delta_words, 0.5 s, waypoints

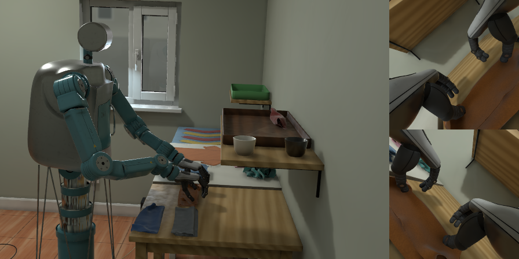R 37 683 1898, 37 93 5, 92 -37 13, 32, tips 15 24 125, 21 70 125, 4 70 125. L 48 683 2041, 36 93 -10, -89 37 25, 31, tips 15 -24 124, 21 -70 125, 4 -70 125. Base. Camera 710, 1 21 98, 100 -4 0

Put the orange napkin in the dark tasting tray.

R left 7 down 2 open 1t500499500i500501500m500500500 L left 8 down 3t500500500i500499500m500500500 B500500500
